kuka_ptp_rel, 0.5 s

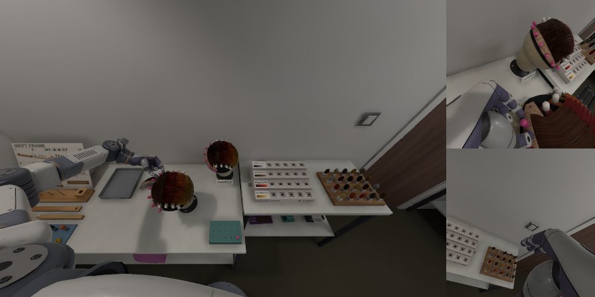R joints 150 71 -104 93 98 -98 22, 456 -426 774, 0 0 -100, 100 0 0, 96, tips 15 -12 123, 21 106 124, 4 106 125, -13 107 122, -28 104 102. L joints 50 69 -76 63 146 -66 -22, 474 413 278, -40 -75 -53, -91 25 33, 12, tips 15 -27 124, 15 -66 125, 6 -44 74, -10 -40 66, -21 -39 60. Torso joints 890. Base. Head 13 44. Camera 130 19 856, 70 17 -70, 23 -97 0

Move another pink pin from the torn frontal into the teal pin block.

R: PTP_REL {A1 -0.03, A2 -0.02, A3 -0.01, A4 -0.05, A5 -0.01, A6 0.03, A7 -0.03}
L: PTP_REL {A1 0.18, A2 -0.11, A3 0.05, A4 -0.05, A5 -0.17, A6 -0.06, A7 0.25}
L: GRIP(0.0)
L: SET_thumb({thumb_x 0.0, thumb_y -6.9, thumb_z 0.7})
L: SET_index({index_x 1.0, index_y 9.3, index_z 0.2})
